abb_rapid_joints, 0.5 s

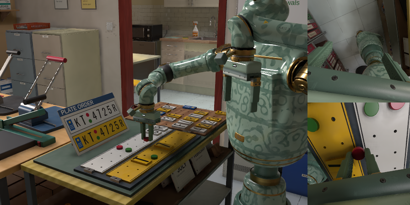R joints 70 48 -76 105 -142 107 -13, 450 -235 77, 0 1 -100, 56 -83 -1, 26. L joints 138 59 -107 119 160 -121 100, 364 266 357, 0 0 -100, 0 -100 0, 110. Torso joints 373. Base. Camera 946 1026 629, -37 -89 -28, -92 39 -1
T_ROB_R: MoveAbsJ [69.5,48.3,-76.1,105.0,-141.6,107.4,-13.4], vmax, fine, tool0;
T_ROB_R: g_MoveTo 26.1;
T_ROB_L: MoveAbsJ [138.4,58.9,-107.0,118.8,160.1,-120.8,99.9], vmax, fine, tool0;
T_ROB_L: g_MoveTo 110.0;
Set_torso [373.3];
Set_base [0.0,0.0,0.0];

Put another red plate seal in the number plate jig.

T_ROB_R: MoveAbsJ [71.2,33.6,-78.2,92.3,-143.8,106.9,-11.2], vmax, fine, tool0;
T_ROB_R: g_MoveTo 0.0;
Set_base [0.2,0.1,0.0];
